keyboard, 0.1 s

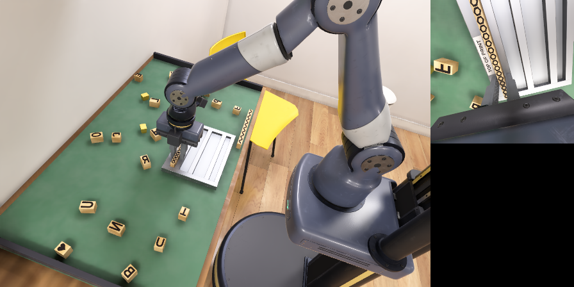R -15 588 489, 0 100 0, 95 0 -30, 16. Base. Camera 627, 11 73 67, 99 -15 0

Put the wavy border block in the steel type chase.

> r4 z10
